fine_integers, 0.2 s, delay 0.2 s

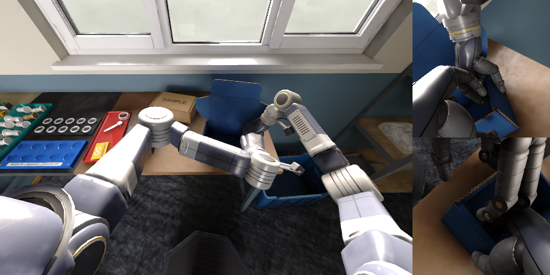R 544 -120 36, 4 -16 -99, -26 95 -16, 5, tips 14 37 122, 22 59 124, 4 55 121, -10 43 55, -22 42 51. L 468 -106 91, 31 0 -95, -95 2 -31, 52, tips 14 -13 124, 24 -80 125, 6 -81 125, -10 -40 66, -21 -39 59. Base. Head 10 50. Camera 108 12 576, 63 11 -77, 17 -99 0
54442,-12018,3633,-4137,30831,-2504,457,1404,3731,12202,2198,5911,12393,437,5466,12144,-1050,4299,5543,-2173,4184,5071,46767,-10576,9064,-20312,20685,-3269,5246,1450,-1297,12387,2359,-8004,12489,631,-8082,12452,-969,-4030,6613,-2126,-3907,5931,0,0,0,1729,8742

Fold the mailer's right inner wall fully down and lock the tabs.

54434,-12045,3053,-4219,30805,-2453,0,1408,6737,10699,2037,4276,11731,493,4534,11617,-1057,4274,5545,-2114,4190,5078,46792,-10358,7089,-20224,20785,-3267,5299,1455,-1305,12389,2362,-8007,12487,549,-8160,12553,-1009,-3963,6609,-2105,-3900,5935,8,7,1,1713,8740
